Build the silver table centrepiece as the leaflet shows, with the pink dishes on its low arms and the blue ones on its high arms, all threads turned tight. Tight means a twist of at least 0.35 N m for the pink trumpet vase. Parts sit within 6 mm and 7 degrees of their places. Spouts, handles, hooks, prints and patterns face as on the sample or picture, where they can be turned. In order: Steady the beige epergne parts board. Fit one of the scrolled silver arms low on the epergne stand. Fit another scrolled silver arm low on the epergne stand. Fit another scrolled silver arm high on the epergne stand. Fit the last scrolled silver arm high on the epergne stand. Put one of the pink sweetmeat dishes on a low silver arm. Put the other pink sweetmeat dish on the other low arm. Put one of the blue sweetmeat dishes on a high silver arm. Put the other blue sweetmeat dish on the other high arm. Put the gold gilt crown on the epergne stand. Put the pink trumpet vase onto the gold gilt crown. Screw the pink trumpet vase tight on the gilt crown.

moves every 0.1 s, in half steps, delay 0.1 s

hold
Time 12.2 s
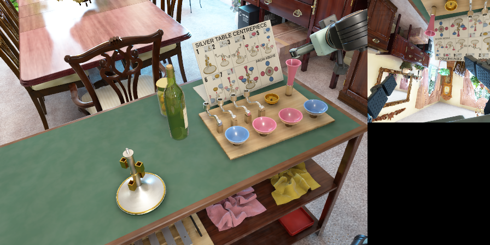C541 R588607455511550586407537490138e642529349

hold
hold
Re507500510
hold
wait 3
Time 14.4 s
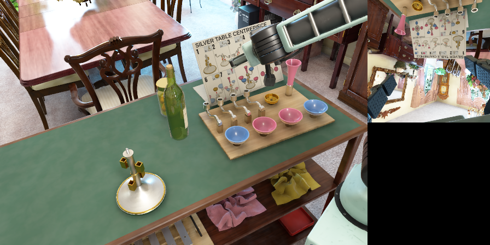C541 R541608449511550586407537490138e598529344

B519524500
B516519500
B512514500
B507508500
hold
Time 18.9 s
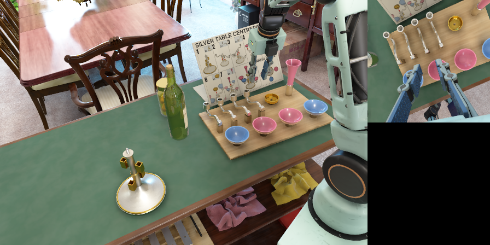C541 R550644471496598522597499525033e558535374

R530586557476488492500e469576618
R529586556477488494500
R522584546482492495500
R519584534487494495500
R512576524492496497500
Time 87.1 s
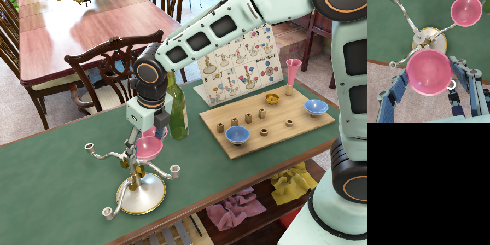C541 R456639387474596513562506578087e548533352

R411492436507454499500
R421510443506458500500
R429526449507462502500
R442542456506468503500
R453554465504474502500
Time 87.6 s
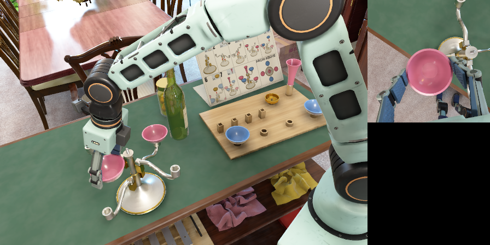C541 R434640371472596509526499597087e534539353

R467560477501482501500
R475560483501488501500
R485548490501492501500
R493534496
R499518499499498501500
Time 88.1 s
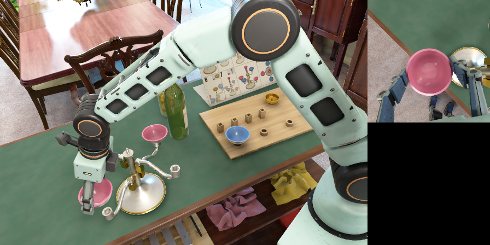C541 R425655364470595507510496599087e522545354

hold
hold
hold
hold
R506512500
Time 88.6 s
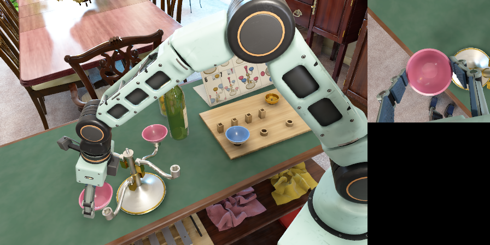C541 R424657364469595506509497600087e522546354

R510522502
R511528503500498500500
R510524502
R506518500
R503512500
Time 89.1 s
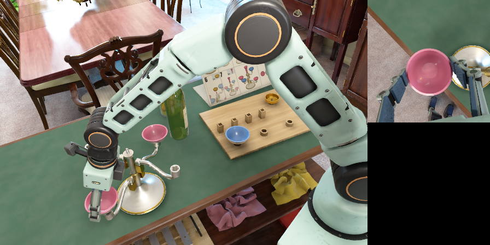C541 R427663364469595505508497600087e521547355

R499510501
R496512501
R496514501
R500516500
R503510500
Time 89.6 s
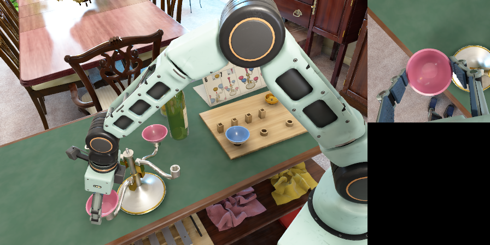C541 R426667365469595505508497600087e519548355

hold
hold
R500510500
R500518500500500500519
R500514500
hold
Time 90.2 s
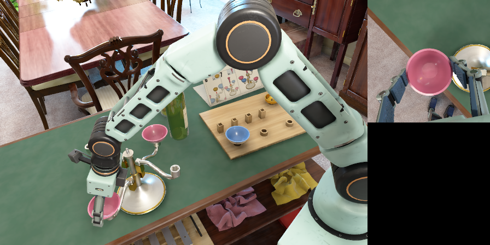C541 R426670365469595505508497600090e517549356

R501500499
R501498499
R500484500
R501466501
R507438504501506499500
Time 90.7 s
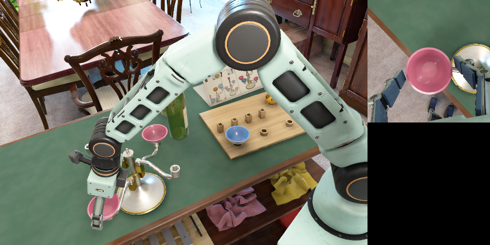C541 R426669364469595505508497600106e518549355

R520418512501514499500
R546418528500520497500
R573434547499526496500
R591458560499528496500
R602478563499528496500
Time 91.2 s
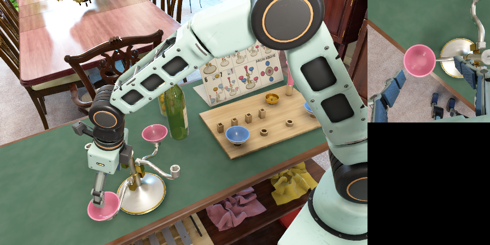C541 R436650370472595510522496597106e531540353

R605496566500526497500
R603506564500524497500
R606514567499524499500
R603516564499524499500
R600516564500524497500
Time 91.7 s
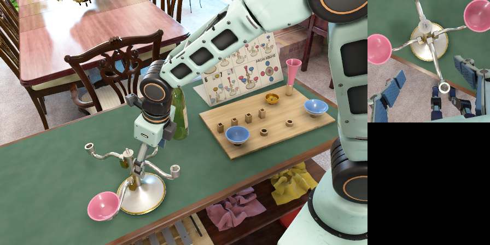C541 R464648388476596515545497589106e550532352

R602516566500524497500
R605516566500522500500
R603516564500522500500
R603516564501524499500
R603516564501524499500
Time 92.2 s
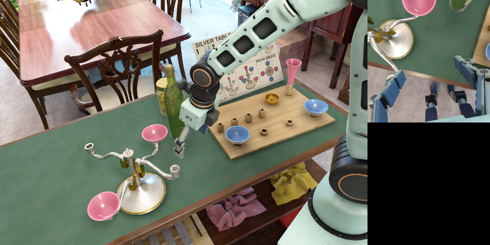C541 R492653406479596519563498578106e561530352

R603516564501522499500
R605518566500522500500
R602516566500522500500
R603516564501524499500
R603516564501524499500
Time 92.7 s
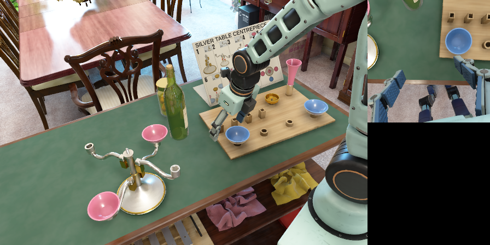C541 R520657424483596523578499562106e566529354

R603516564501522499500
R605516566501524499500
R603516564503524500500
R605516566503524500500
R605518566503522500500
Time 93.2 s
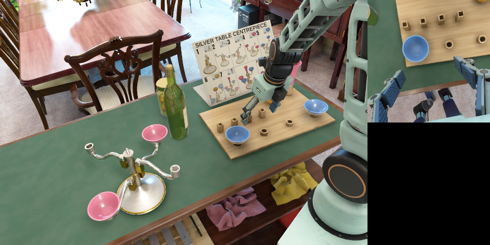C541 R548661441488596527590499544106e566531362

R605518566503522500500
R603516564503522500500
R603514564503524500500
R602516563503524500500
R599518560503522500500
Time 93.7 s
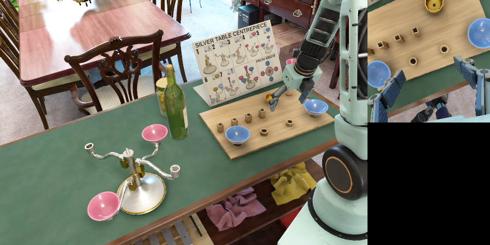C541 R577666459493595530597500524106e568536379

R595518559504522499500
R591520557506522500500
R582524551506520500500
R574528545506520500500
R563530540506520500500e517534544
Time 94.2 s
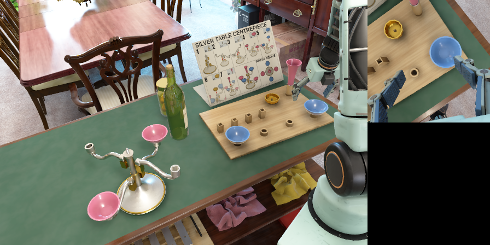C541 R602672475498594534600501503106e576544395

R543530528506516497500
R524526516506510497500
R508514506
R503504500501502499500
hold
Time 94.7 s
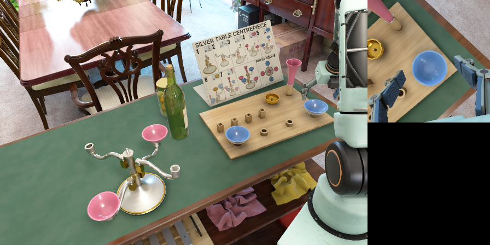C541 R613679481503593537600500491106e580550402

hold
hold
hold
R498510504
R498524507
R498536507
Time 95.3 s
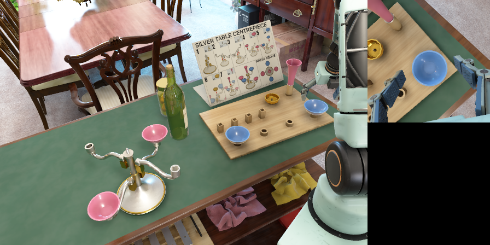C541 R613679482503593538600500491106e580551403

R498542507
R498540504
R500534503
R501526501
R500520500
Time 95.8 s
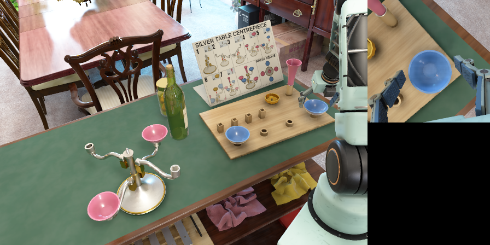C541 R612690483504593537600500491106e584556408

R500510500
hold
hold
R500500500500500500478
hold
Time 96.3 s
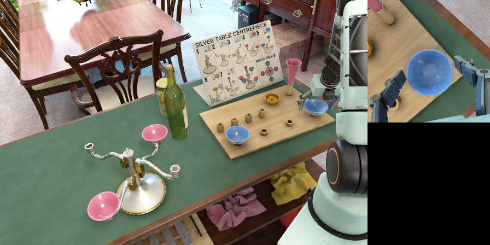C541 R612692483503593538600500491106e586557409

hold
hold
hold
hold
R500498500500500500495
R500490500
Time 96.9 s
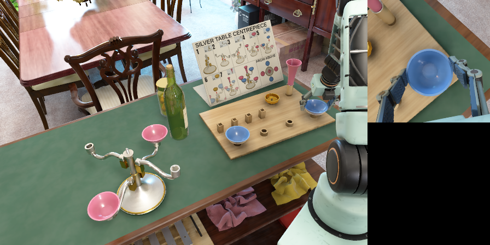C541 R612692483503593538600500491088e586557409

R500476500
R500462500
R500452500
R500444500
R500444500
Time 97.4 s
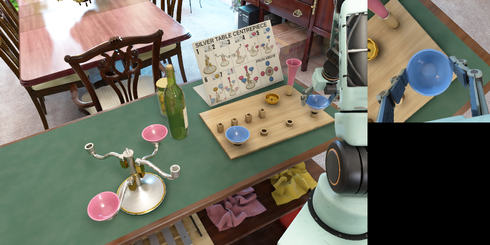C541 R612685483503593538600500491088e582554406

R500456500
R500472500
R501486501
hold
hold
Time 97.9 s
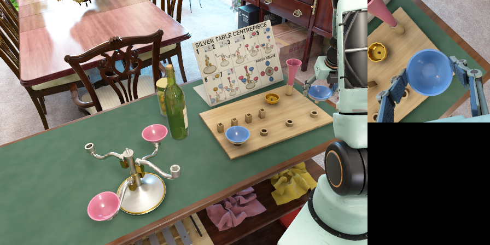C541 R612675483504593538600500491088e578549402

R492486497499496501500
R482470493497490500500
R456456486496484498500
R428454477494480500500
R404456470494480500500
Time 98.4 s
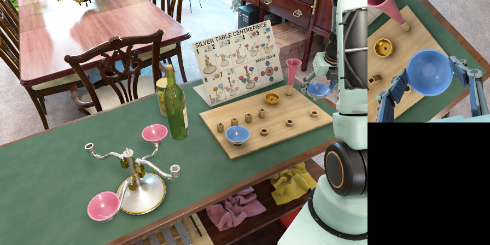C541 R608670482501593536600500498088e575546398

R395466465496480498500
R389472465497480500500
R388476464496482501500
R383480462496482501500
R383482462497482500500
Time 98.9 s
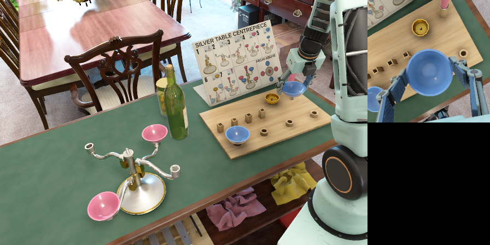C541 R579660473495594533599499516088e565538384

R385482464499482499500
R383480462497482500500
R385482464497482500500
R385482464497482500500
R386482462499482501500
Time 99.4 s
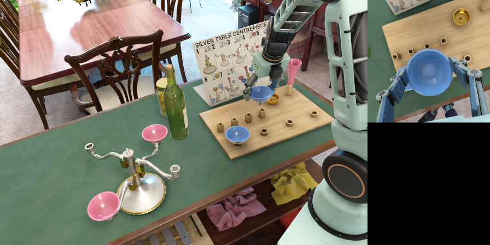C541 R547655462492595530594498533088e558534372

R386482462499482501500
R383480462499482501500
R382480464500482500500e471502481
R385480464500482500500
R383482462499482501500
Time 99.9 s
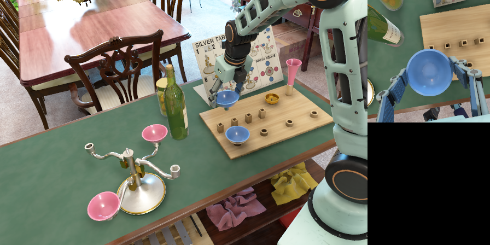C541 R516650452487595527588498548088e552534365

R386482462499482501500
R383482462500482503500
R383482462501482501500
R383482462500482500500
R385480464499482501500
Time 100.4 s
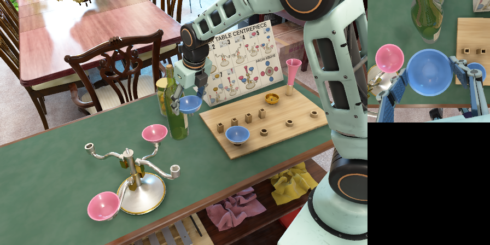C541 R484645441483596524578498562088e543536363

R386480462500484503500
R386482462501482501500
R385482461501482501500
R383482462500482503500
R386482465501482504500
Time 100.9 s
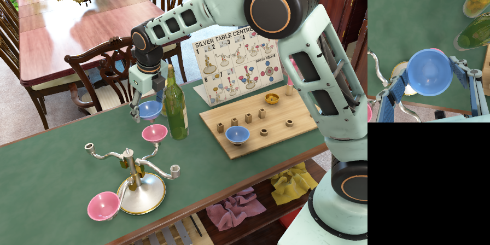C541 R453640431480596521567498574088e531542363

R388484464503482503500
R395486465503484503500
R397490465501484504500
R403494468501484504500
R411504471501482504500
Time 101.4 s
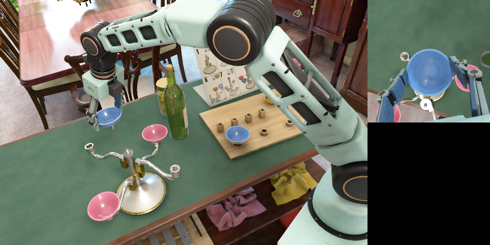C541 R423636421475595519555498584088e516553365

R421512476500484506500
R445518483500488506500
R470518492500490506500
R489510497
hold
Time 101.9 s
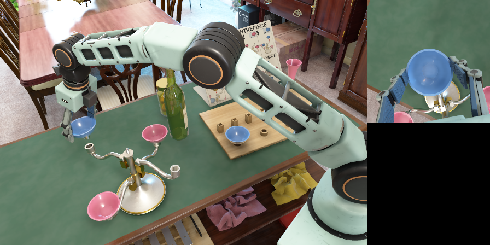C541 R405640416469594515543499590088e506564368

R500500500
hold
R501502499
R501512499
R503520497e495502491
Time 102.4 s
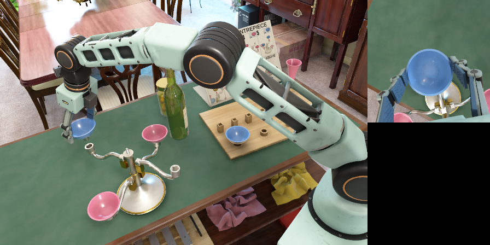C541 R405641415469594515543500590088e506564368

R503524497
R502524496
R500518497
R501514499
R499510501
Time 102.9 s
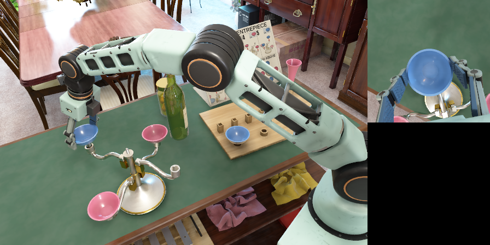C541 R406647415469594515543500590088e505565366

R497510503
R499514501
R501516499
hold
hold
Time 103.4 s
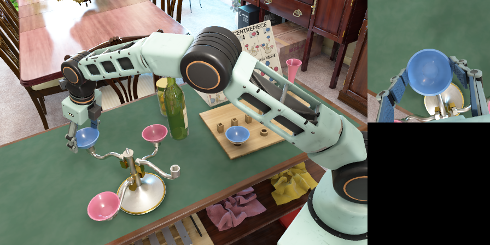C541 R405651415468594515543500590088e505566367

hold
hold
R500510500
R500518500501500499518
R500514500
R501504499500500500500
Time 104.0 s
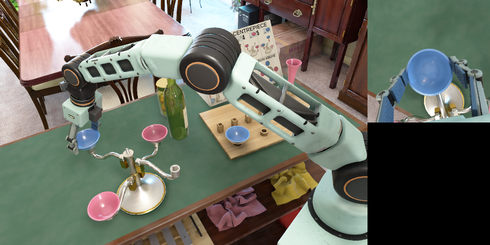C541 R405652415469594515543499590091e504567367

hold
R501498501
R499484501
R501466501
R515444505499506499500
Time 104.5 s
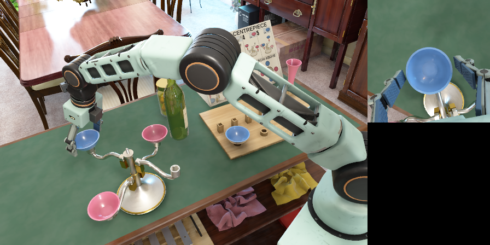C541 R405652415469594515543499590106e504566367

R538434511497512497500
R572456520497516497500
R603490529496518498500
R614514532496518498500
R614526532496518498500
